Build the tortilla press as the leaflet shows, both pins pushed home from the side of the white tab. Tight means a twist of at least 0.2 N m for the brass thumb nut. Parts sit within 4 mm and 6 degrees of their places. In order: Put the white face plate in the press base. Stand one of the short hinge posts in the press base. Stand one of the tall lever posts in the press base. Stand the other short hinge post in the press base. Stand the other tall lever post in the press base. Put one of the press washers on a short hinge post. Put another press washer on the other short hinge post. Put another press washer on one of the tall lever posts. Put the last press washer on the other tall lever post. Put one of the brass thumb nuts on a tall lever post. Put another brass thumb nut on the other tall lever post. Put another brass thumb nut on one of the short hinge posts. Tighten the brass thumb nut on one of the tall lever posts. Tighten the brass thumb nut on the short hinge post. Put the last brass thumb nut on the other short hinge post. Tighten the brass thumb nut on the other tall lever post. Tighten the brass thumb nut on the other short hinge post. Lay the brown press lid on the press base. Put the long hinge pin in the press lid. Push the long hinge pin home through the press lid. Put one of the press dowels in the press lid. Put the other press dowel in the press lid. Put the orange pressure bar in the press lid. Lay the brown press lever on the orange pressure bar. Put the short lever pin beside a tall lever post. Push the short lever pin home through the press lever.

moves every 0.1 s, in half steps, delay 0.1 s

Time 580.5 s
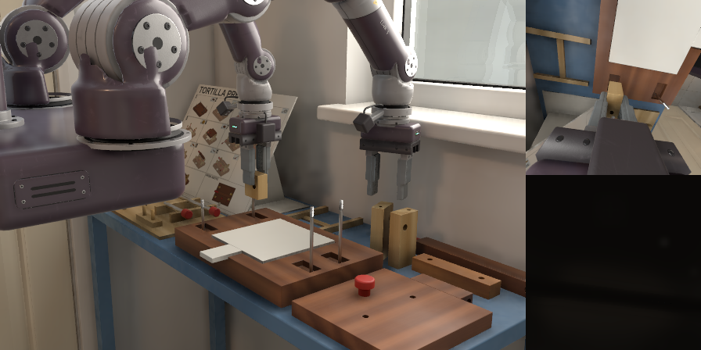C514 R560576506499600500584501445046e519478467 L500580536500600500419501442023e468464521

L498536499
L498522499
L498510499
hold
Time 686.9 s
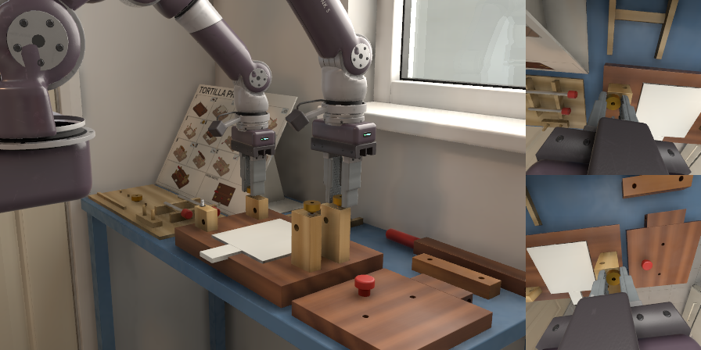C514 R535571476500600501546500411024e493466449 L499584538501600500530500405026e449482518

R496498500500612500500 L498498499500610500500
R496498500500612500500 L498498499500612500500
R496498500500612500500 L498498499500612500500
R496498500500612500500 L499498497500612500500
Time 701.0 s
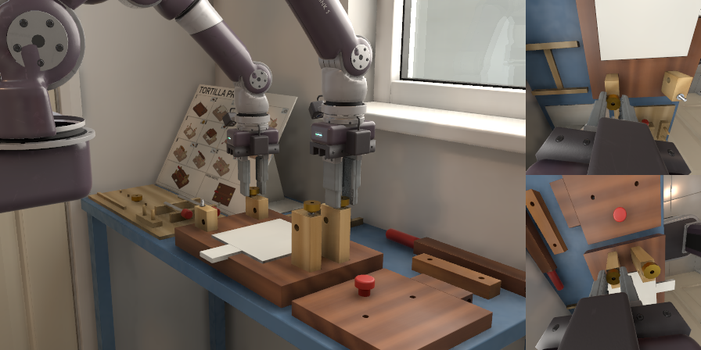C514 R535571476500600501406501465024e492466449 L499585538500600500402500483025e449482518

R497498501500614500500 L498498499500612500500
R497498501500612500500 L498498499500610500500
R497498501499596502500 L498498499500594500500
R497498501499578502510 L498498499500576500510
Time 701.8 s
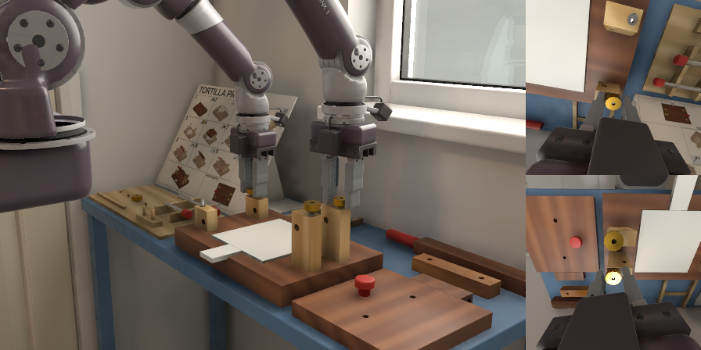C514 R535571477500600501428500569032e492466449 L499585538500600500440500580032e450482518

R498498499500470500500 L498498499501470498500
R498498499500440500500 L498498499500440500500
R498498499500416500500 L498498499500416500500
R498498499500398500500 L498498499500398500500
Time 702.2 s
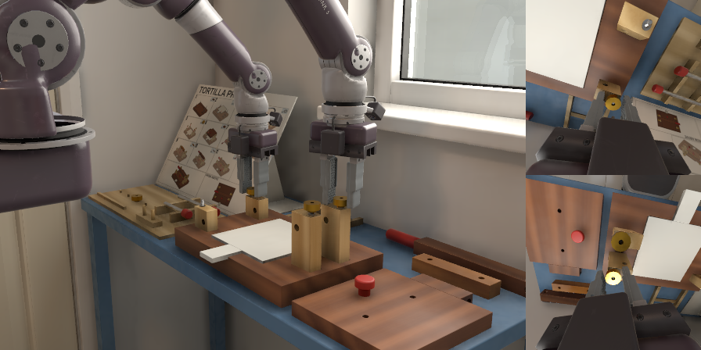C514 R535571476500600500409500542032e492466449 L499585538501600500418500557032e449482518

R498498499500394500500 L498498499500394500500
R498498499502396501500 L498498499500394500500
R498498499502394501500 L498498499500394500500
R498498499500392500500 L498498499500394500500
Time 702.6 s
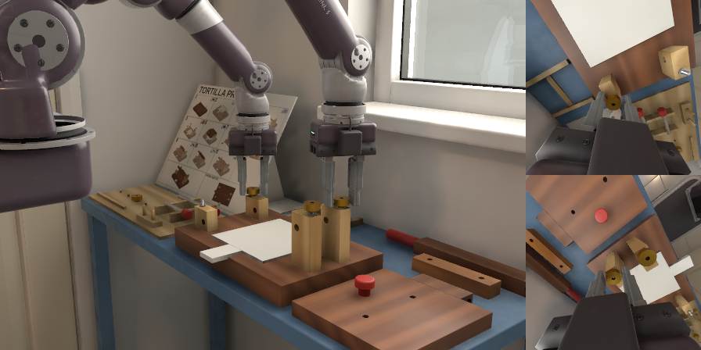C514 R535571476500600501407500464032e493466449 L499585538500600500402500480032e450483518

R496498499500392500500 L498498499501394498500
R496498499500394500500 L497498501501394498500
R498498499500394500500 L497498501500392500500
R498498499500394500500 L498498499500394500500
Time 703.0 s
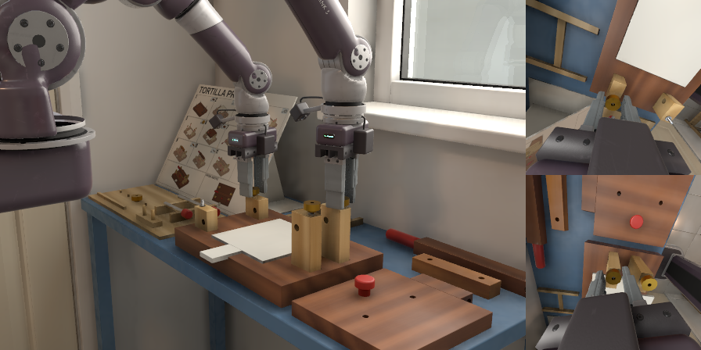C514 R535571476500600500463500407032e492466449 L499585538501600500448501415032e449482518

R498498499500394500500 L498498499498394499500
R498498499500394500500 L498498499498394499500
R498498499500394500500 L498498499500394500500
R498498499500394500500 L496500499500394500500
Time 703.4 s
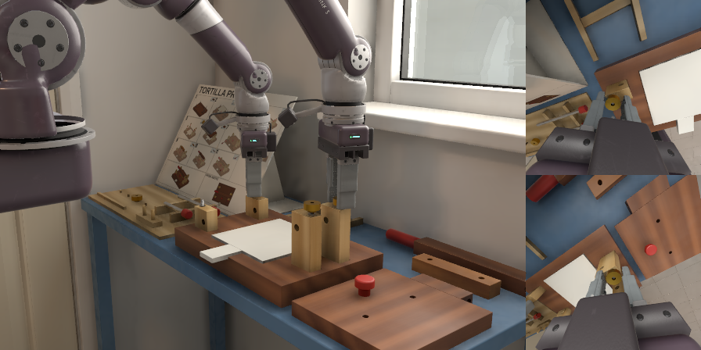C514 R535571476500600500543500410032e492466449 L499585538501600500527500404032e450483518

R498498499500396500500 L496498499500396500500
R498498499500394500500 L497498501500394500500
R497498501500394500500 L497498501501394498500
R497498501500392500500 L498498499501392498500
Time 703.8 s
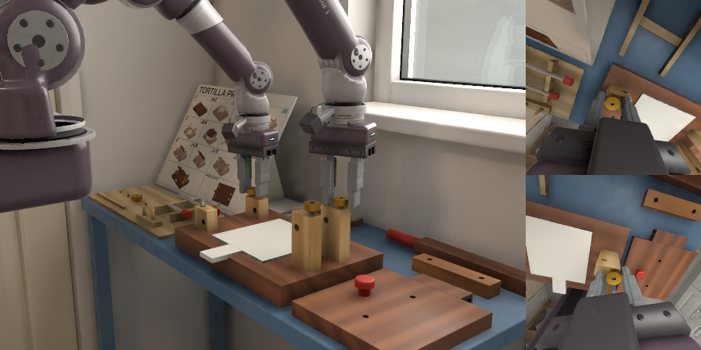C514 R535571476500600501595500469032e492466449 L499585538500600500588500453032e449483518

R496498499500394500500 L498498499500394500500
R496498499500394500500 L498498499500394500500
R498498499500392500500 L496498499501392498500
R498498499500398500500 L496498499501398498500
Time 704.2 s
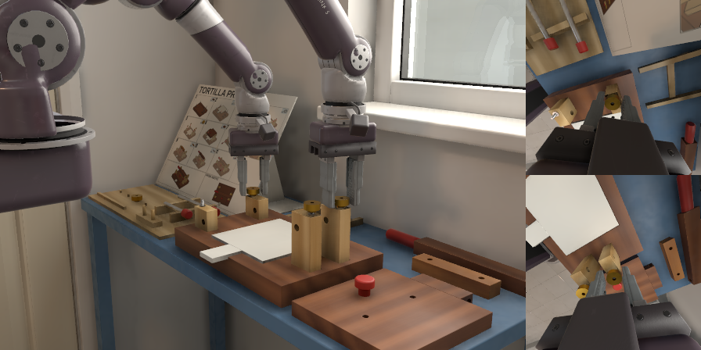C514 R535571476500600500587500549032e492466449 L499585538500600500594500533032e449482518

R498498499500410500500 L498498499498410499500
R498498499500426500468 L498498499500426500468
R498498499500458500500 L497498501500458500500
L498498499501486498500
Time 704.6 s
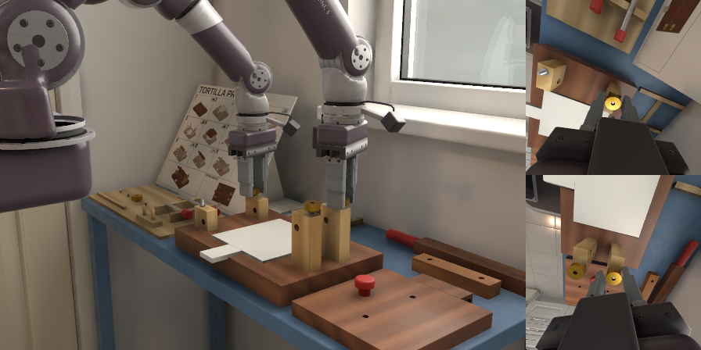C514 R535571476500600500542500591026e492466449 L499585538500600500557500582025e449483518

R498498499501498498500
hold
hold
R498498499500532500500 L498498499500532500500
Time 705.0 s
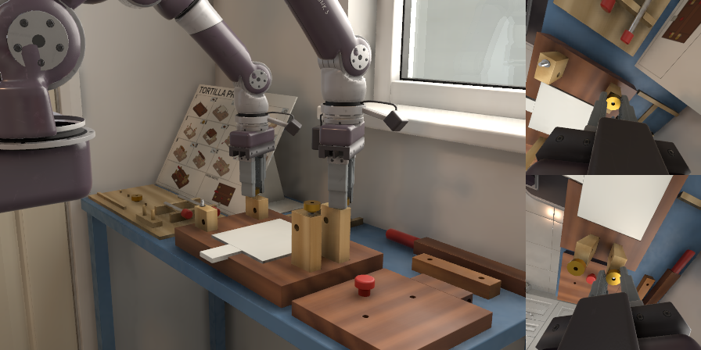C514 R535571476500600500540500592026e492466449 L499585538501600500555500584024e449482518

R498498499500564500500 L498498499500564500500
R498498499500576500500 L498498499500576500500
R498498499500582500500 L498498499500582500500
R498498499500584500500 L498498499500584500500
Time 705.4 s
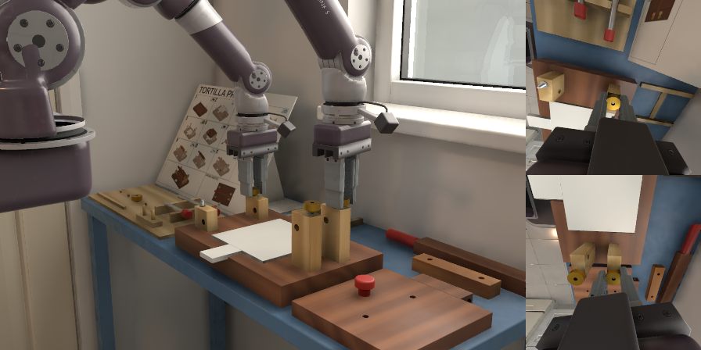C514 R535571476500600500577500563026e492466449 L499585538501600500587499549024e449482518

R498498499500584500500 L498498499500584500500
R498498499500584500500 L498498499500584500500
R498498499500586500500 L500498500500586500500
R496498499500596500500 L500498500502596501500
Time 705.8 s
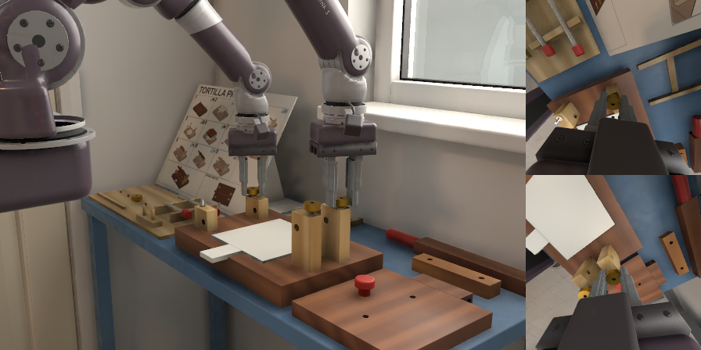C514 R535571476500600500600500504026e492466449 L499585538501600500599499487024e449482518

R496498499500602500500 L500498500502602501500
R496498499500592500500 L500498500500592500500
R496498499500580500500 L500498500500580500500
R496498500500574500500 L500498500500574500500
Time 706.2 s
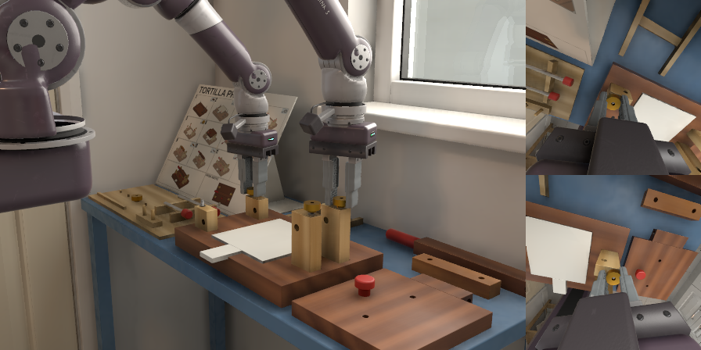C514 R535571476500600501578500437024e492466449 L499585538501600500566499425024e449482518

R496498500500572500500 L500498500500572500500
R496498500500572500500 L500498500500572500500
R496498500500572500500 L500498500500572500500
R496498500500572500500 L500498500500572500500
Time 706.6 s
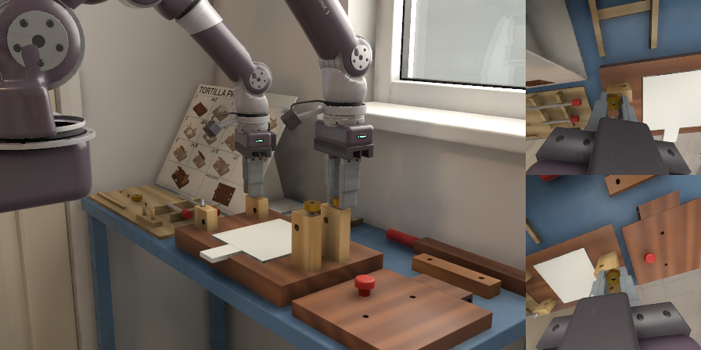C514 R535571476500600501532500405024e492466449 L499585538500600500516499401024e449483518

R496498500500572500500 L500498500501572498500
R496498500500572500500 L501498498501574498500
R496498500500572500500 L501498498500574500500
R496498500500572500500 L501498498500572500500
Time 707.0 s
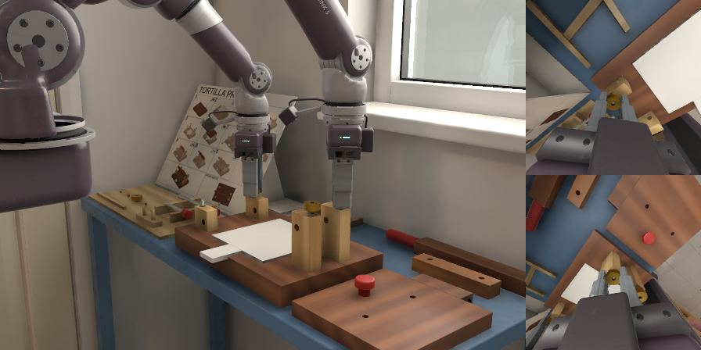C514 R535571476500600501478501402024e492466449 L499585538500600500461500408024e450483518

R496498500500574500500 L499498497501574498500
R496498500500574500500 L499498497501574498500
R496498500500568500500 L498498499500570500500
R498498499500474500500 L497498501500476500500
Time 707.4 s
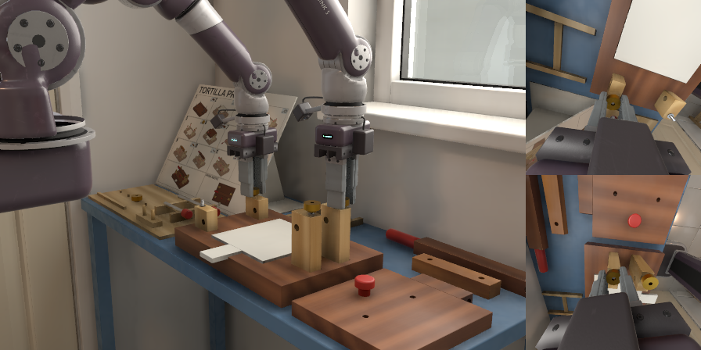C514 R535571476500600501430501429024e492466449 L499585538501600500419500442026e450483518

L497498501
hold
hold
hold
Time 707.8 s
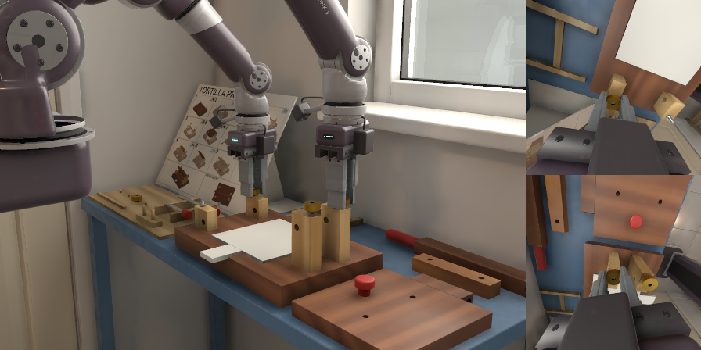C514 R535571476500600501443501418024e492467449 L499585538501600500430500429024e449483518

R498498499500522500500 L498498499500522500500
R498498499500544500500 L498498499500546500500
R498498499500552500500 L498498499500556500500
R498498499500550500500 L498498499500554500500
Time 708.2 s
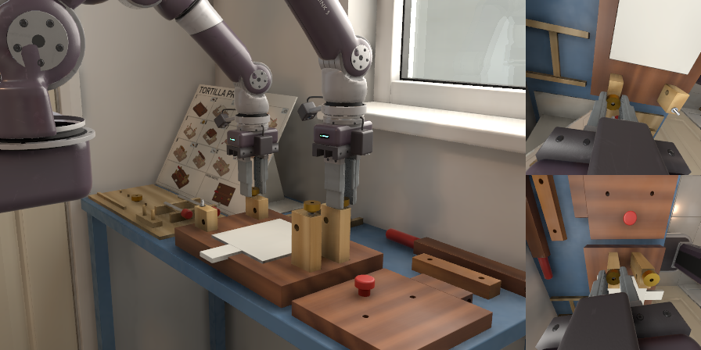C514 R535571476500600501424501435024e492467449 L499585538500600500414500450026e450483518

R498498499500532500500 L498498499500534500500
hold
hold
R497498501500504500512 L497498501501502498510
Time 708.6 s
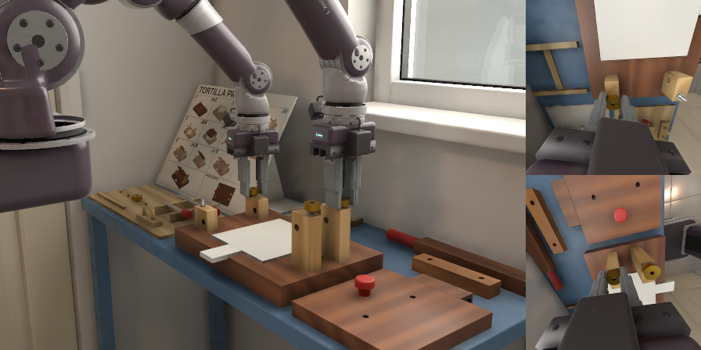C514 R535571476500600501416500445024e492467449 L499585538500600500407500463026e450483518

hold
L498498499500500500500
L498498499
R496496499 L498496499
